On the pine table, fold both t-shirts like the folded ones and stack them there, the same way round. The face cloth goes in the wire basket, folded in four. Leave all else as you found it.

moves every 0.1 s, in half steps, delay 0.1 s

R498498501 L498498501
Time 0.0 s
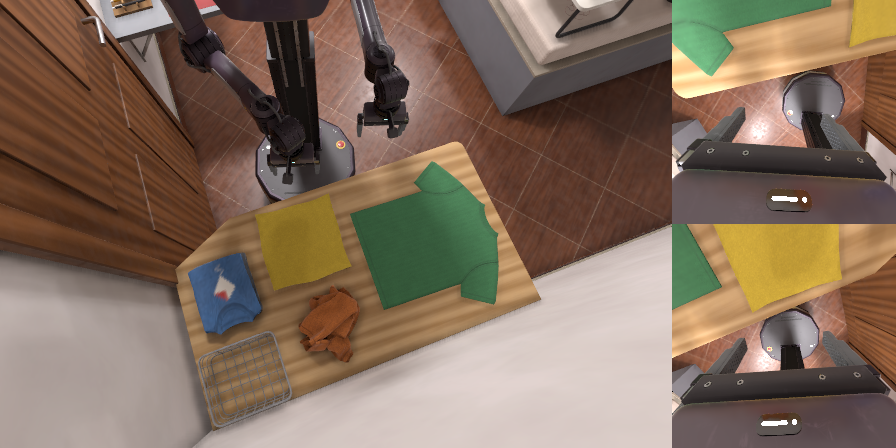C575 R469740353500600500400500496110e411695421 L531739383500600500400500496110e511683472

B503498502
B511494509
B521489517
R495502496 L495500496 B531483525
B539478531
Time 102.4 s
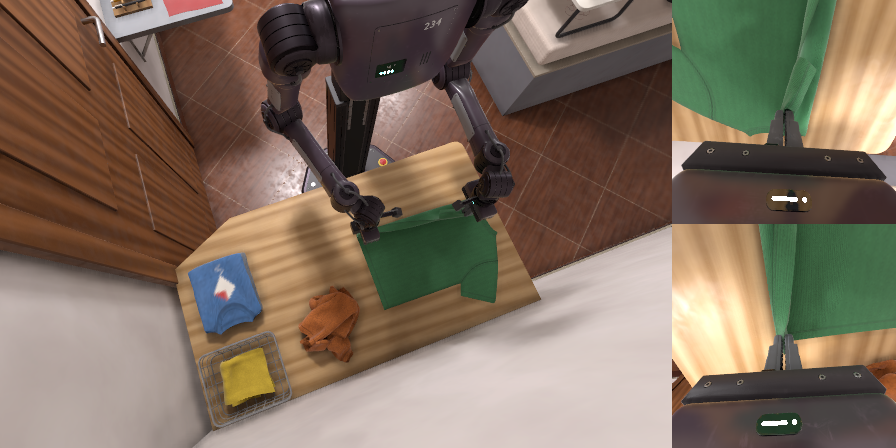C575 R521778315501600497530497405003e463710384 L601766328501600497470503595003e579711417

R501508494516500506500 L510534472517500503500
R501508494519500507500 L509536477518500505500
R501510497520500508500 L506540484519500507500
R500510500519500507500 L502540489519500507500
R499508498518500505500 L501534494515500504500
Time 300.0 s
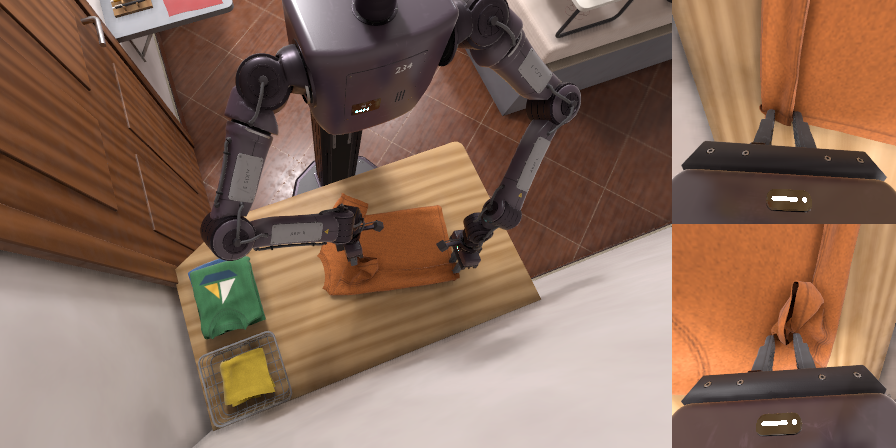C575 R512782296511592464523462410026e441677292 L593782290498594465486534593026e628685374

R495500532 L494500531
R495498532 L495498532
R494496531 L496494529
R494490528 L496488527
R494474523e497502502 L494474523e511482509
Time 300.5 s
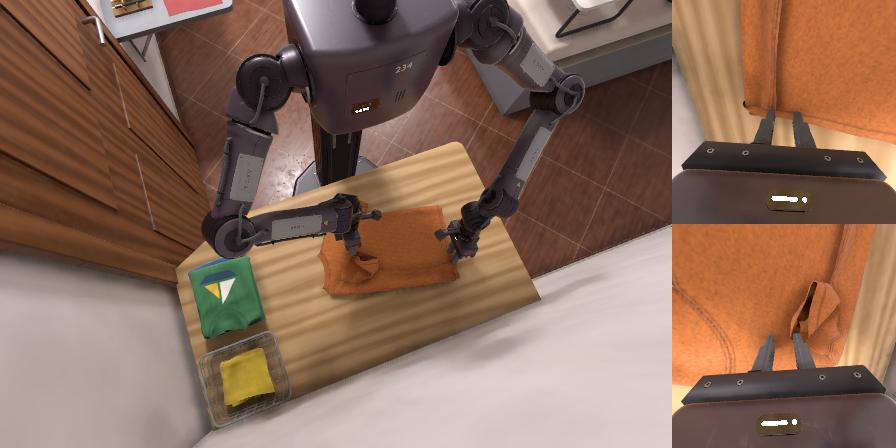C575 R511781304511593464523462410026e441679294 L592782297498594465486534593026e631684380

R496466519e493500504 L496466519
R497478509e498502504 L498476511
R498494504e499502503
R500498500e501500502
Re501500502
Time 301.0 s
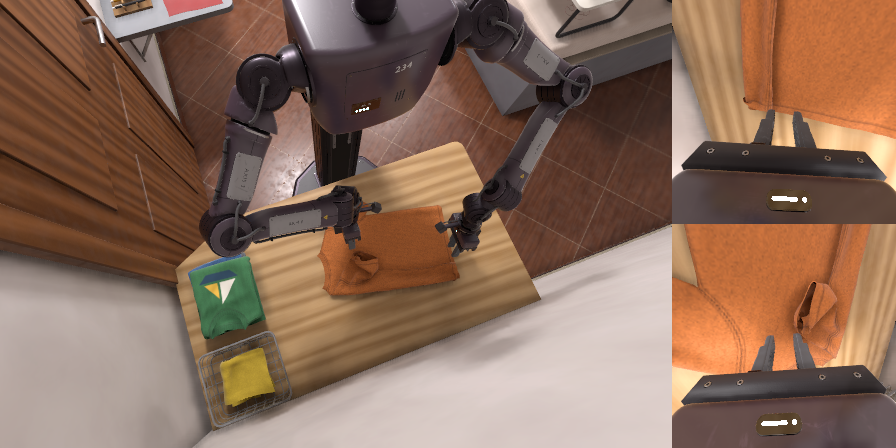C575 R510776307511592464523462410026e439679294 L591777301498594465486534593026e633680382

hold
hold
L497498502
hold
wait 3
B494501500
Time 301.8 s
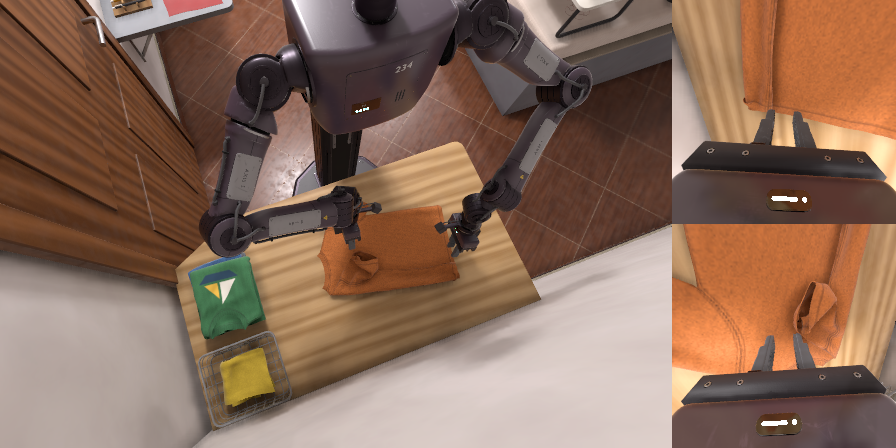C575 R510776307511593464523462410026e439679295 L591777301497594465486534593026e633680382

B482503500
B467506499
R496496512498500501500 L498494511499500498500 B455508499
B448509499
B447509500
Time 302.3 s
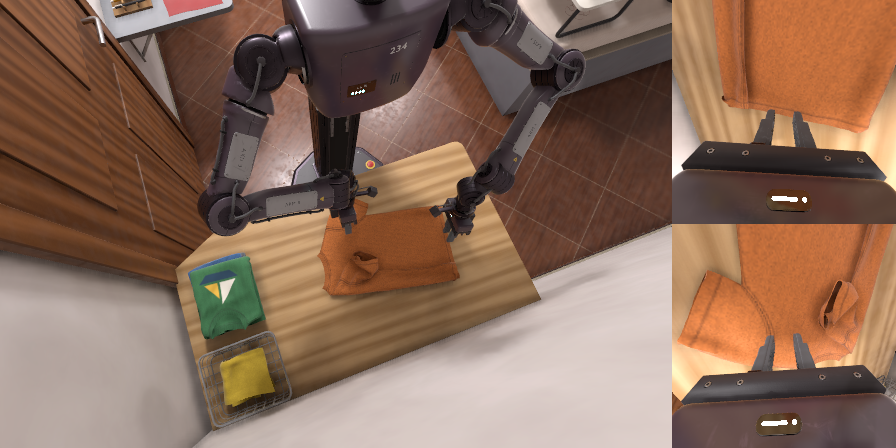C575 R507776323510593464523462410026e437680308 L588777316498594465487534593026e631680395

R501500494 B451509500
B462507499
B476504499
hold
hold
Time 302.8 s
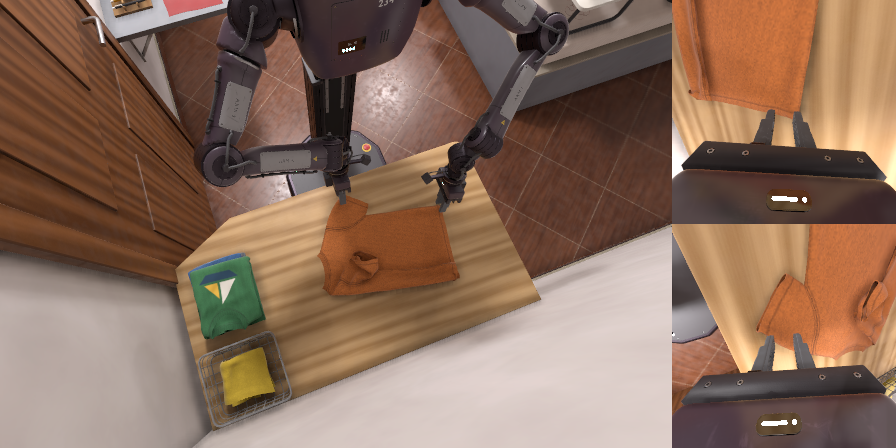C575 R503776345510592463523462411026e433680331 L584776338498594465487535593026e627680418

hold
hold
hold
hold
L498498504
